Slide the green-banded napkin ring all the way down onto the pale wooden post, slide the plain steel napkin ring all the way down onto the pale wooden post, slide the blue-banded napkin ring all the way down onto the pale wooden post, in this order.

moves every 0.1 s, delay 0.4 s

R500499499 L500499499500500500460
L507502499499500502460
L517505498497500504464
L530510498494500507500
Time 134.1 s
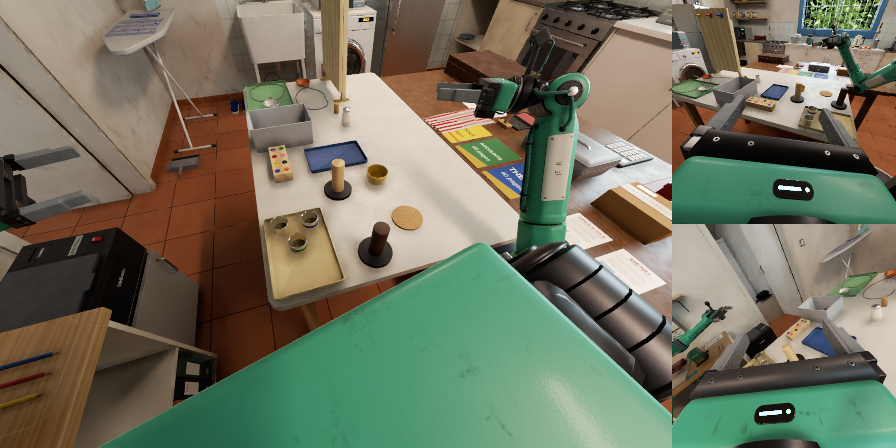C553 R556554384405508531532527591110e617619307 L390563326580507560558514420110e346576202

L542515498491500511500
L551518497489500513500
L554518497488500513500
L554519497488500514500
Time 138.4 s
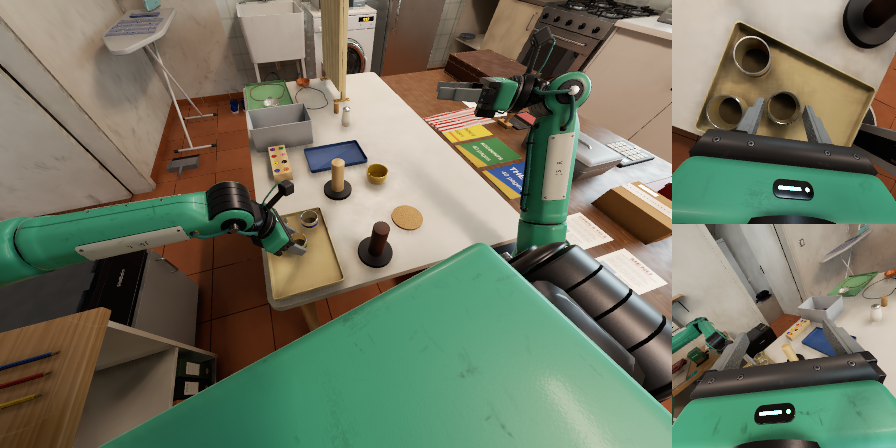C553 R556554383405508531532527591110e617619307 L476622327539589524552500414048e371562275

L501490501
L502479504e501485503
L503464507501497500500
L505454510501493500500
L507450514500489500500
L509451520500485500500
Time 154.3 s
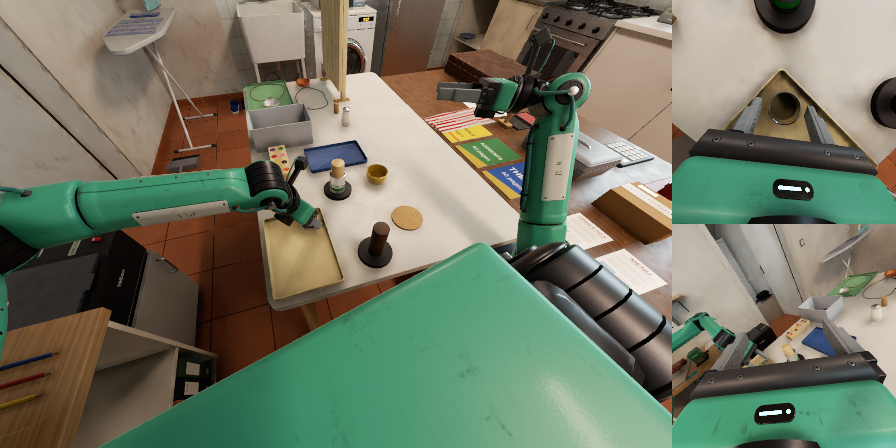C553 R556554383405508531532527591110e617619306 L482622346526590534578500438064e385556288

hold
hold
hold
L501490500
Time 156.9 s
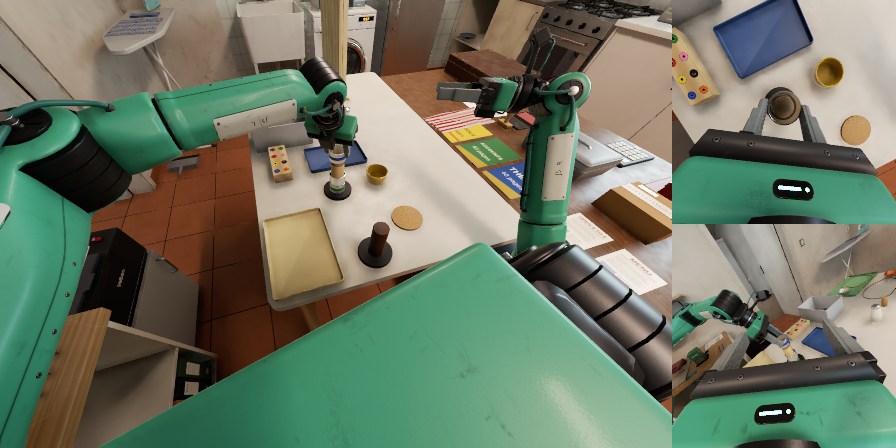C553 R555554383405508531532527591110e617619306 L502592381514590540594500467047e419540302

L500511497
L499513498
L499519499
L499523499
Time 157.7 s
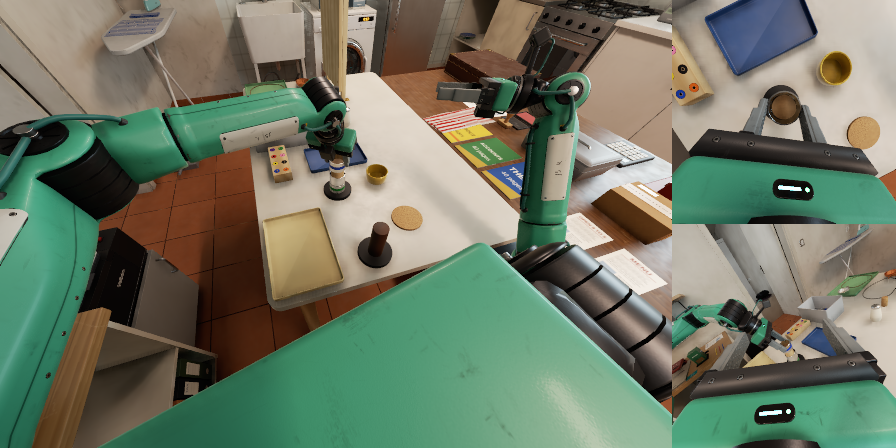C553 R555554383405508531532527591110e616619306 L502601381514591540594500467047e419544303

hold
hold
L499500499500500500517
hold
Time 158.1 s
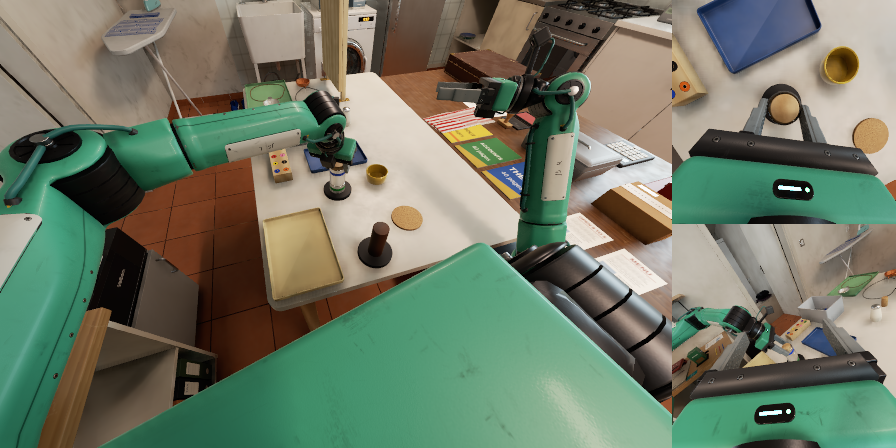C553 R555554383405508531532527591110e616619306 L502605381514590541594501467047e419547303

L499499499
L500496498
L499492497
L498488495
L497479492
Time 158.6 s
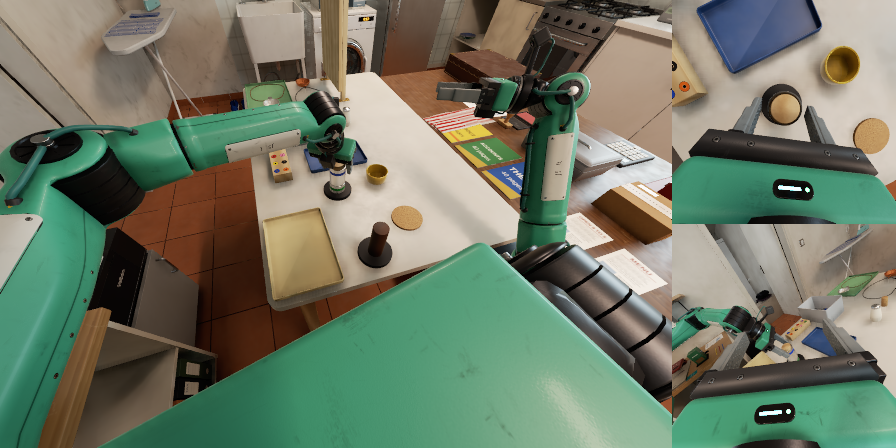C553 R555554383405508531532527591110e616619306 L502606381513590540594501467064e419547303

L497471488
L495462485
L494456483
L494454483
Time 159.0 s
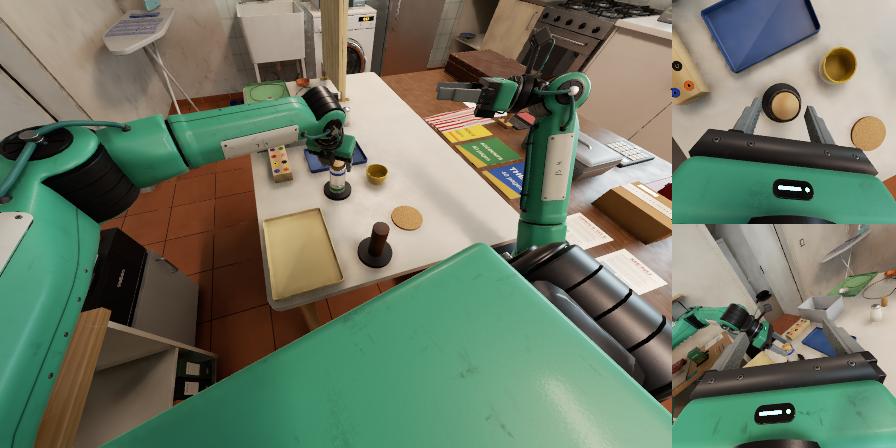C553 R555554383405508531532527591110e616619306 L501602380514590541594501467064e418545303

L495458484
L497468488
L498479491
L498489495
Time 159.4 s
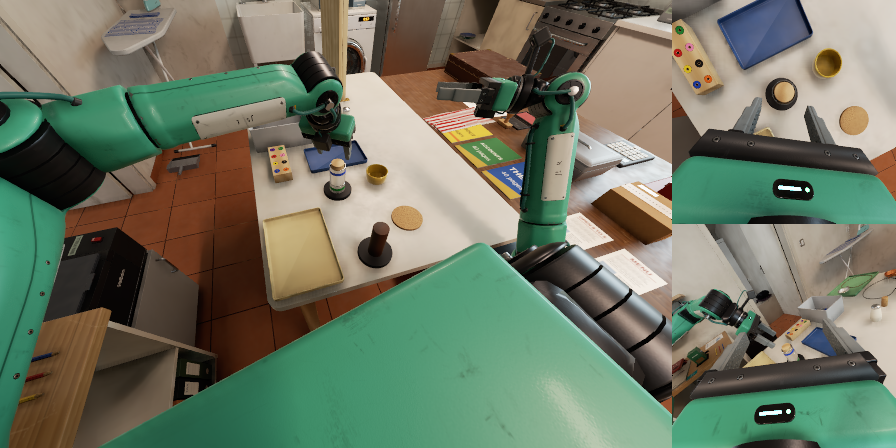C553 R555554383405508531532527591110e617619306 L500586374514590541594501467064e414537300

hold
hold
hold
hold
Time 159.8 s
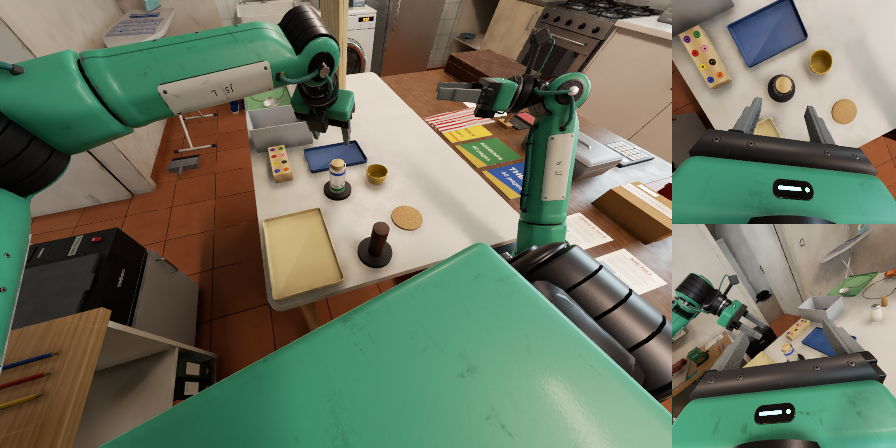C553 R555554383405508531532527591110e616619306 L498574370513590541594501467064e411529298

hold
hold
hold
hold
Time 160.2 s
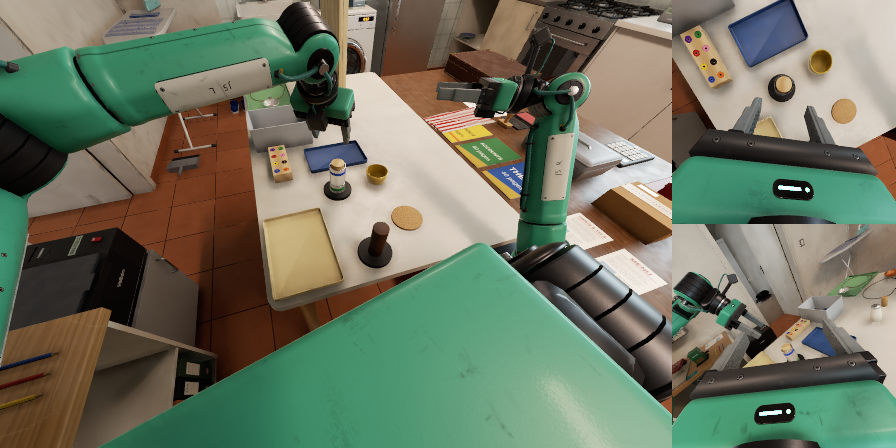C553 R555554383405508531532527591110e616619306 L498574369513590540594501467064e411529298

hold
hold
hold
hold
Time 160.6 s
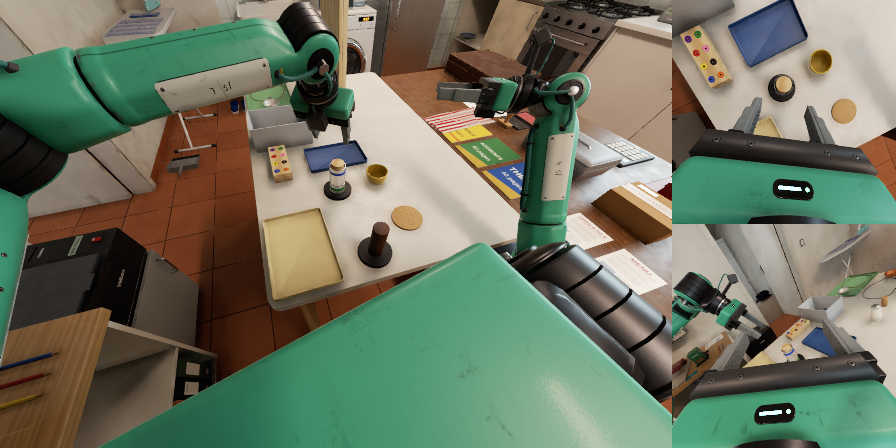C553 R555554383405508531532527591110e617619306 L498574369513590540594501467064e411529298

done
